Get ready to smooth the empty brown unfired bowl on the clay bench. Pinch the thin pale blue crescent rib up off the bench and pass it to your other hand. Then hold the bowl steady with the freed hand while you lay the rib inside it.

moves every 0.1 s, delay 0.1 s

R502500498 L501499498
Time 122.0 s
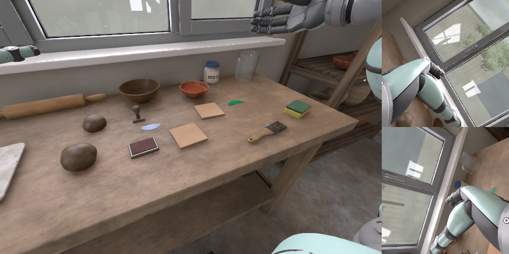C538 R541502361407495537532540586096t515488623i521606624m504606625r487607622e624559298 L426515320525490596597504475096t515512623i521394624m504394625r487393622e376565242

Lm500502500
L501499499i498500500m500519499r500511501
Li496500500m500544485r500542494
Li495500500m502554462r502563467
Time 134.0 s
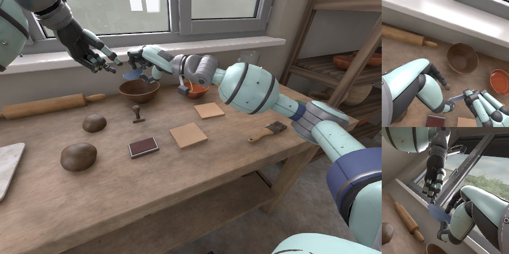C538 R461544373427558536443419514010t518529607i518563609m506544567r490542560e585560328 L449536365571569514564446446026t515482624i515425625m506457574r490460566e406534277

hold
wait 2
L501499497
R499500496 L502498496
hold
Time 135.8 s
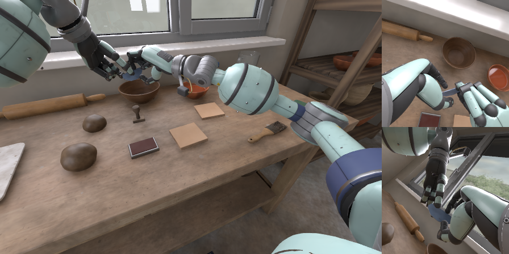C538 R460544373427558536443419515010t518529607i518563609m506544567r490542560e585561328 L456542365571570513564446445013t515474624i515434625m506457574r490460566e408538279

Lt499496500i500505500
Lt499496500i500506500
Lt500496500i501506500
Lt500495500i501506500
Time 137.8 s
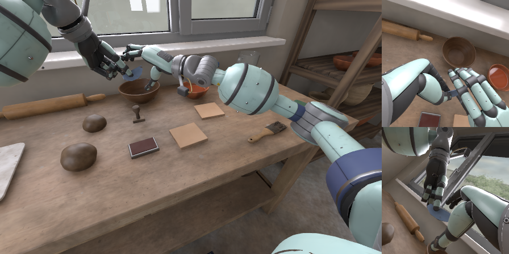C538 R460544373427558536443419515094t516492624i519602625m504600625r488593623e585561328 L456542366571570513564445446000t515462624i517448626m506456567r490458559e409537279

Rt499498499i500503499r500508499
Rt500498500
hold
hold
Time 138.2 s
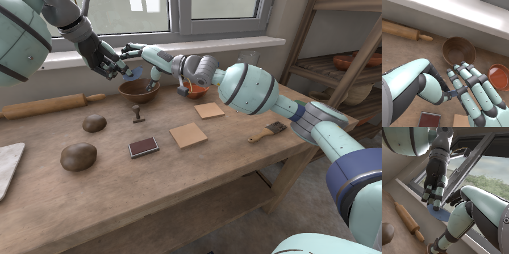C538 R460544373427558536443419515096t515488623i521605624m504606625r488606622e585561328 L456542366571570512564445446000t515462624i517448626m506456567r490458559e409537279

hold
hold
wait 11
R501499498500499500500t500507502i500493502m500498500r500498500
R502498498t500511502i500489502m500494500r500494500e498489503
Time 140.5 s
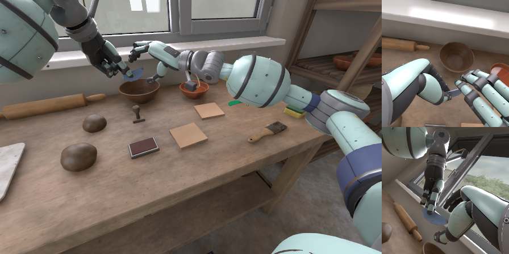C538 R465541374427558535443419515059t515510624i521584625m504584625r488585622e591552327 L455543369560579510564459435000t515462624i517448626m506456567r490458559e411535280

R508499503499499501500t500501500r500499500 L499501509506511515500
R507501504498499501500t500502500m500499500r500499500 L499500509507511515500
R505505506498500501500t500499500i500499500m500498500 L499502509507511514500
R503507507498500501500t500499500 L499502509506511514500
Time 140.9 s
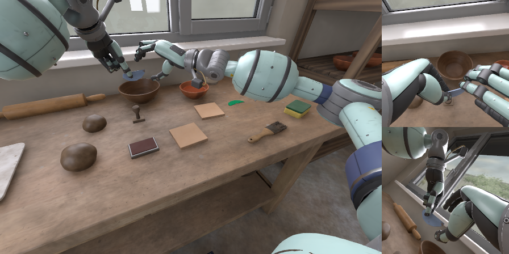C538 R469541376426558533444419516056t515512624i521583625m504584625r488583622e594545326 L454544374543590509559480422000t515462624i517448626m506456567r490458559e413532281

R501508508498500500500 L500502509506510515500
R501508508498500500500 L500502508506510515500e509496503
R499508506498500501500 L500502508507511514500
R499509507498500501500 L499502508507511514500
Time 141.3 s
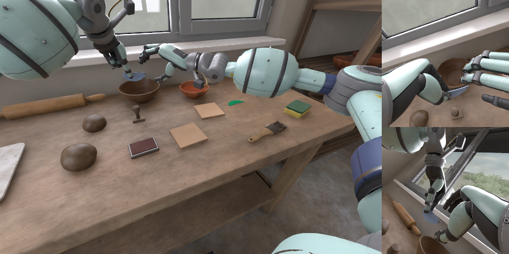C538 R470545382425558532444419518056t515512624i521582625m504582625r488583622e594537325 L453546378524596512548499413000t515462624i517448626m506456567r490458559e415530282

R499510508 L499503508506511514500
R500509508499500500500 L500502508506511514500
R499509508498500501500 L500502508506511514500
R499508508498500501500 L500503508506511515500
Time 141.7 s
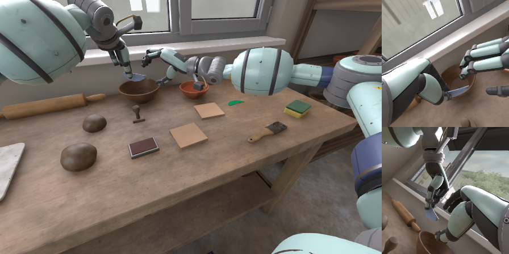C538 R470549386425558530445419519056t515512624i521582625m504582625r488583622e592533326 L451547383506598519532516407000t515462624i517449626m506456567r490458559e415530282

R499509508 L499503508506511515500
R500509509498500500500 L499503508507511514500
R500509509498500501500 L498503508507510514500
R500508508 L499504507506510514500
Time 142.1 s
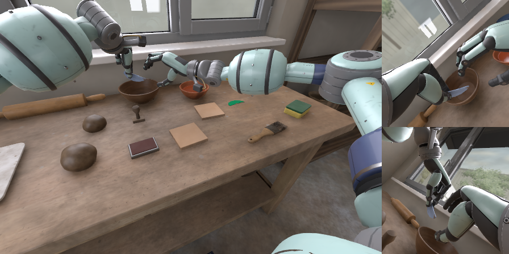C538 R470553391424559528446419521056t515512624i521582625m504582625r488583622e589531327 L450549388488595528511530405000t515462624i517449626m506456567r490458559e415531282

R500510508498500500500 L499503507506511514500
R501509509498500500500 L499504508506511514500
R500508509498500501500 L498504508506511515500
R500509509 L498504507506511515500
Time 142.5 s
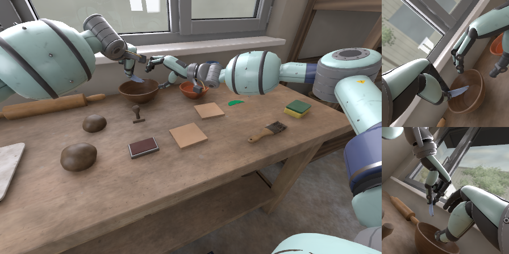C538 R470556395424559527446419523056t515512624i521582625m504582625r488583622e585530329 L449550392476589538492537408000t515462624i517449626m506456567r490458559e414533281

R500509508499500501500 L498504507506511514500
R500507507499500501500 L499504508506511514500e504505503
R500506506498500500500 L499504508506511514500e503503501
R500506505 L498503507507511514500e503505503
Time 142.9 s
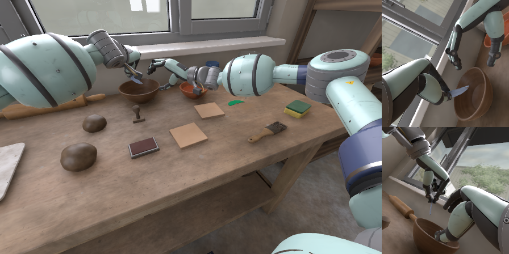C538 R469560400423558525447419524056t515512624i521582625m504582625r488583622e581531330 L448552397463577552466541415000t515462624i517449626m506456567r490458559e412534281

R501505505 L497504507506511515500e503509502
R501505505499500501500 L498505507506511515500e504510503
R500504503 L498505507506511514500
R500503502 L498504506506510513500
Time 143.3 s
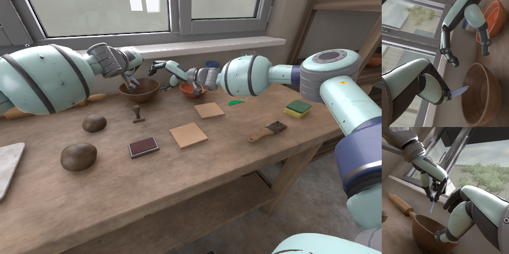C538 R469562403422558524447419526056t515512624i521582625m504582625r488583622e578532331 L446553402457563565444539427000t515462624i517449626m506456567r490458559e411535280

R501503502 L498503504504508511500
R501502501 L499502503503506507500
L500500501502503504500
L501501498
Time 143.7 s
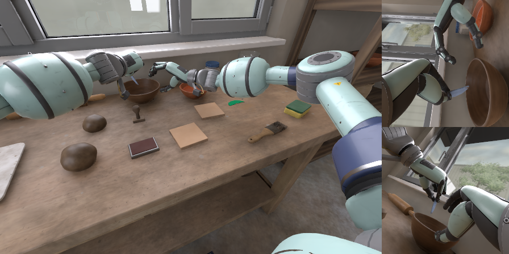C538 R469564404422558524447419526056t515512624i521582625m504582625r488583622e577532332 L445554405457552573432534435000t515462624i517449626m506456567r490458559e410536280

hold
hold
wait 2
R501499499 L500501498
hold
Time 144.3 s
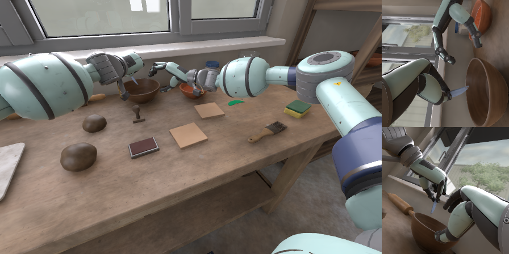C538 R469564404422558524447419526056t515512624i521582625m504582625r488583622e577532332 L445554405456552574432534436000t515462624i517449626m506456567r490458559e410537280

R501499498499500500500
R501499498
hold
hold
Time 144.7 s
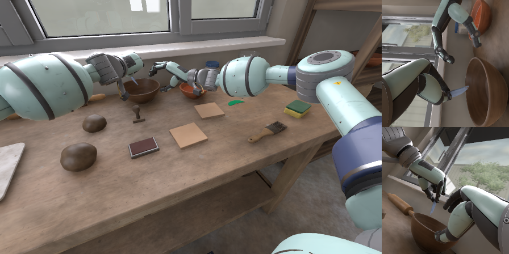C538 R469564404422558523447419526056t515512624i521582625m504582625r488583622e577532332 L445554405456552574432534436000t515462624i517449626m506456567r490458559e410537280

R498509500t500503500i500497500m500496500r500497500 L501500498500499497500
R494519501t500505500i500495500m500495500r500495500 L500501498500497493500
R492525502i500495500m500495500 L500503499500495490500
R492525503t500504500i500495500m500495500r499495500 L499502499501494487500
